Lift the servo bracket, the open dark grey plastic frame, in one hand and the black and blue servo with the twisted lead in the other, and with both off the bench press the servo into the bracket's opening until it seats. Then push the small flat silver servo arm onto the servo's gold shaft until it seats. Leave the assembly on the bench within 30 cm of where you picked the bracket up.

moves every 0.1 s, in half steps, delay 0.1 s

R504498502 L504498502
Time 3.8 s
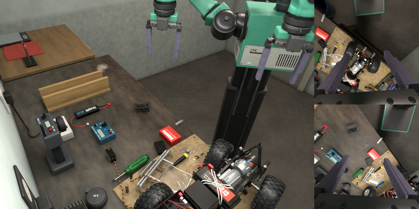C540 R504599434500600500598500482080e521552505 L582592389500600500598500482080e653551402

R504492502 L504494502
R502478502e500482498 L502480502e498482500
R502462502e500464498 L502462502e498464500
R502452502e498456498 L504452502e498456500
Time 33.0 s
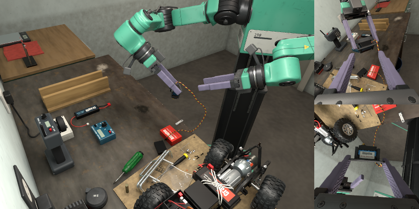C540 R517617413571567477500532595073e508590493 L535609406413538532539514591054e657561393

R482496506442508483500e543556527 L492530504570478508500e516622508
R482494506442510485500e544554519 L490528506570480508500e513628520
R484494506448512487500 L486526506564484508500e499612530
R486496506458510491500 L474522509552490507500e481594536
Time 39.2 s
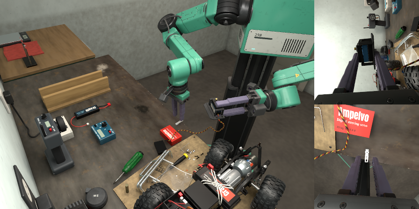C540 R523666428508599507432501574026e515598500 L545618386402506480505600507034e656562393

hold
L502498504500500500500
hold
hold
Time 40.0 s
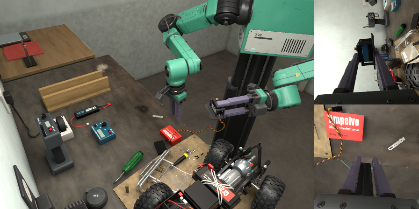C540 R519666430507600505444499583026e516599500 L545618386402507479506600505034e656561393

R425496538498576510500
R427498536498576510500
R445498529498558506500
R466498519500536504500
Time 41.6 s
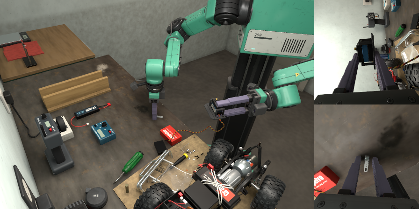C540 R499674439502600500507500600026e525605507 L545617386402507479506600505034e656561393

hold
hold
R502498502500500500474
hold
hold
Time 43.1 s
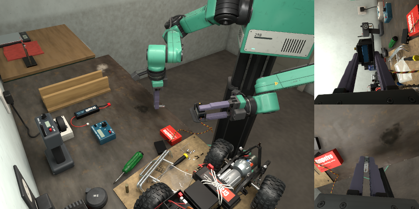C540 R500658437502600501485499599010e522601507 L535630396401507485507600504034e644575395

R529420477502424494500e459464469 L448572561498510496500e475600539
R539448467502422492500e455452465 L461558547498508498500e483580540
R547476459502420490500e455454457 L475538531500504498500e489554532
R549488453500420490500e461460451 L490520516500502498500
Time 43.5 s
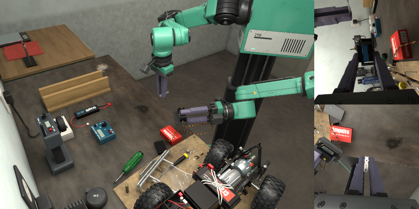C540 R506639431504600506429499571010e513593500 L521648410401510493509600502034e637595403

R551494451498420488500e463452445
R549498453498424488500e467446445
R545500461498432490500e475448449
R533510475498454492500e487470464
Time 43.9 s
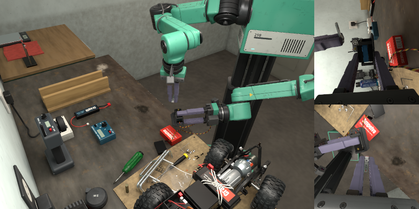C540 R517638421507599511402505518010e504582489 L519651412401511493510599502034e637598405

R520520489498476494500e494488482
R510518498e498496494
R504514504498498500500e500498500
hold
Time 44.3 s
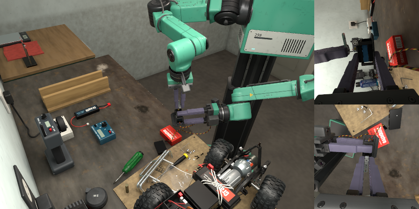C540 R521641417509599512401509495010e502578483 L520651412401511493511599502034e637598405

hold
hold
hold
hold
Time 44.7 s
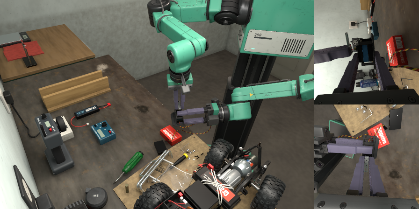C540 R521642417508599512401509495010e503578484 L520651412401511493510599502034e637598405

R500502502502500498500
R498504504
R498502504502500498500
hold
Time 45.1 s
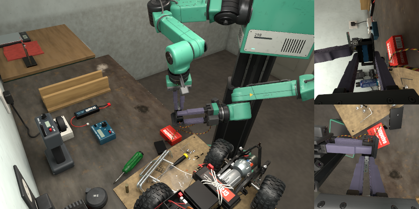C540 R521643418509599513401510495010e502577483 L520651412401511493510599502034e637598405

hold
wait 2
R504498500500500502500
R504500500
R502502502
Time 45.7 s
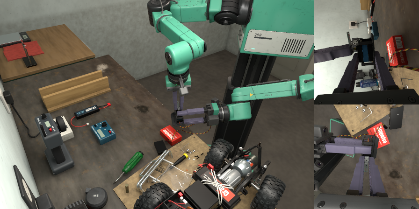C540 R521643418510599513401510495010e502577483 L520651412401511493510599502034e637598405

R502504502
R504504502
R504502502
R504500502498500500500
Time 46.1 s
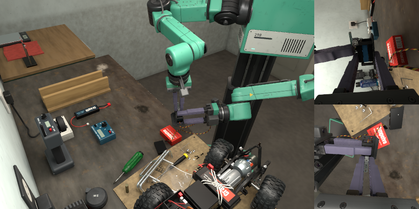C540 R521644417509599513401510495010e502576483 L520651412401511493511599502034e637598405

hold
hold
R502502502 L502494502
R502504502 L502492502
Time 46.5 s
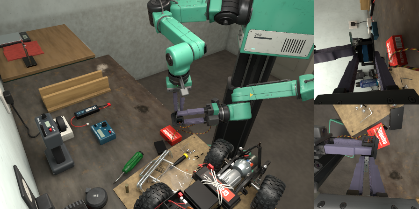C540 R521644417509599513401510495010e502577483 L520651412401511493511599502034e637598405

R504508502 L500488502
R504512504 L500486502
R504514504 L500482504
R504516504 L500478504
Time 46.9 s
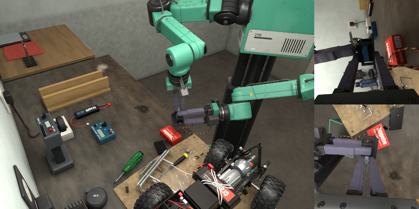C540 R521645417509599513401510495010e502577483 L520651412401512493512599501034e637597405

R504518504 L498476504
R504520504 L498476504
hold
hold
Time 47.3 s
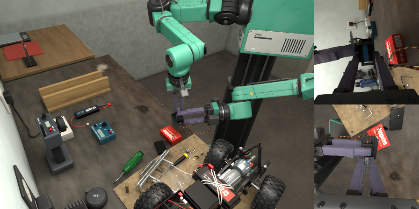C540 R521645417509599513401510495010e502577483 L520651412401513493513599501034e637596404

R504512506 L498482506
R504508506 L498486506
R504504504 L500492506
R504500504 L502498504
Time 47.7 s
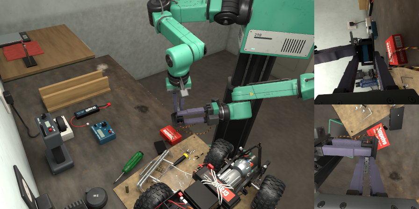C540 R521645417509599513401510495010e502577483 L520651412401512493512599501034e637597404

hold
hold
hold
R504500500
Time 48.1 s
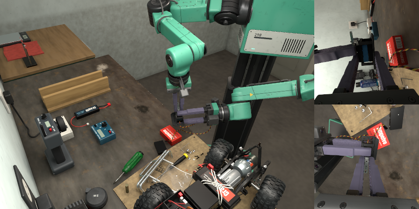C540 R521645418509599513401510495010e502577483 L520651412401511494511599502034e637598405

R504502500
hold
hold
hold
R504496502
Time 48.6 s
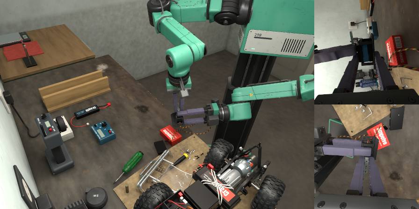C540 R521646417509599513401510495010e502577483 L520651412401511493511599502034e637598405

R504494502
R504494502
hold
hold
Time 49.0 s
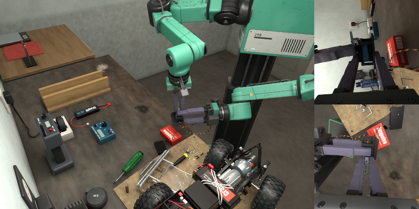C540 R521645418509599513401510495010e502577483 L520650412401510494510599502034e637598405

L502500500500500500516
hold
hold
hold
L506500502
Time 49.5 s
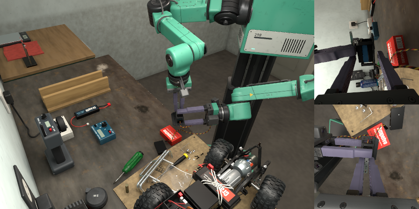C540 R521645418509599513401510495010e502577483 L519650412401510494510599502050e637599405

L512498502
L522496503
L542494503
R500498502 L558494505
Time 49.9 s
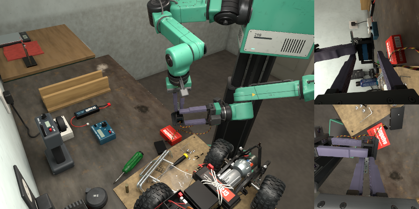C540 R521645418509599513401510495010e502577483 L522650412401511493510599502050e639598404

R490504508500506502500 L568492508e547486477
R474510515500514504500 L566492510e545482479
R447522525502524506500 L550494509
R425534536502534508500 L532496507
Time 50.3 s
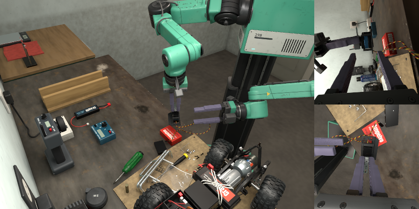C540 R516647419509599512400508503010e503580486 L536649413401511493511599502050e649595399

R413540542500538510500 L514498504
R411542542502540512500 L504498504
R427542534502534510500
R449540525500522508500e504500508 L504498500
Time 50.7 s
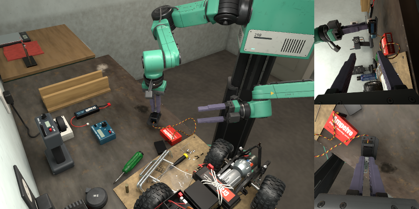C540 R498656428506599511405502531010e507588494 L539649414401511494511599502050e652595398

R474532513500512506500
R494524506
R500514502
R502506500
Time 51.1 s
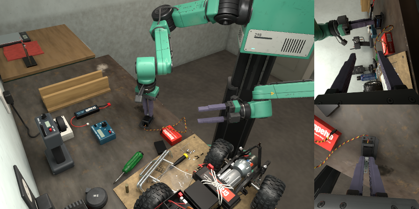C540 R492663430504599511408500538010e508588495 L539649414401511494510599502050e652595398

hold
hold
hold
hold
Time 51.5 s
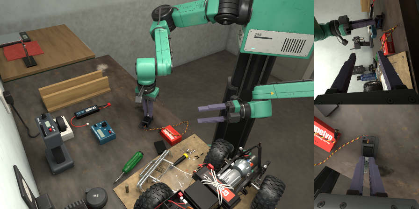C540 R492664430504599511408500538010e508588494 L539649414401511494510599502050e652595398

hold
hold
hold
R502498502500500500520
